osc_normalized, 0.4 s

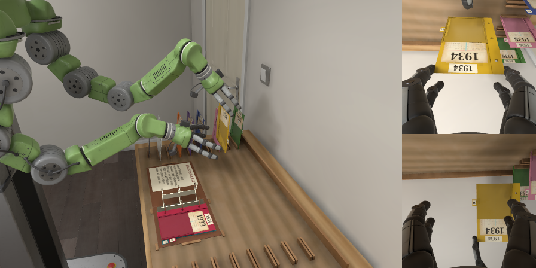R 634 -81 203, 92 6 -38, -6 100 1, 126, tips 18 -79 144, 18 79 144, -18 79 144, -18 -79 144. L 723 7 311, 60 6 -80, -6 100 3, 122, tips 18 69 147, 18 -68 146, -18 -59 148, -18 60 148. Base. Camera 427 -989 719, 16 87 -46, 98 -19 -1

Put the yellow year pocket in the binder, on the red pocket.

[0.044, 0.333, 0.108, 0.045, -0.413, -0.009, -1.00, 0.000, 0.000, 0.000, 0.000, 0.000, 0.000, 0.000, 0.000, 0.000, 0.000, 0.000, 0.000, -0.090, -0.045, 0.039, 0.000, 0.000, 0.000, -0.69, 0.000, 0.000, 0.000, 0.000, 0.000, 0.000, 0.000, 0.000, 0.000, 0.000, 0.000, 0.000, 0.000, 0.000, 0.000]
